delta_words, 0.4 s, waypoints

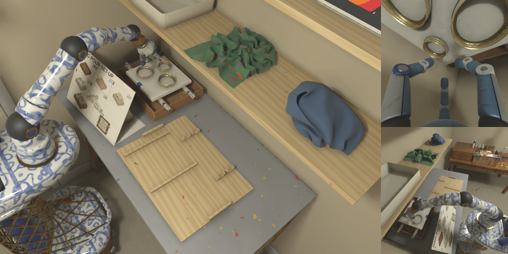R -115 1007 1282, 35 83 43, -78 0 63, 48, tips 0 -33 147, 27 16 146, -27 16 146. Base. Camera 1185, 6 78 63, 100 -8 0

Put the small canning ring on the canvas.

R left 33 up 39 near 80 tipnear 1 open 21t500490500i509505500m491505500
